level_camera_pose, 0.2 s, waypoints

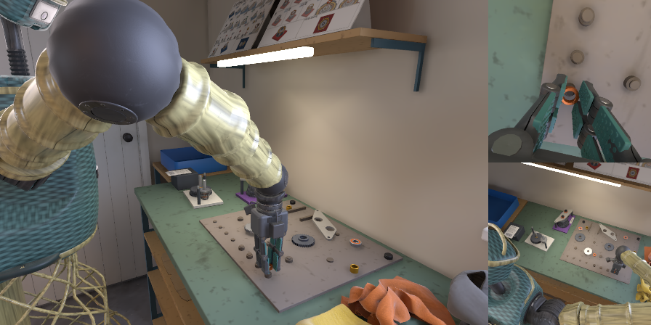R 62 447 676, 0 100 1, 91 0 41, 20. Base. Camera 499, 0 26 97, 100 0 0
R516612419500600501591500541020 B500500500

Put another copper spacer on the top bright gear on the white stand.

R514605423499600501591500541000
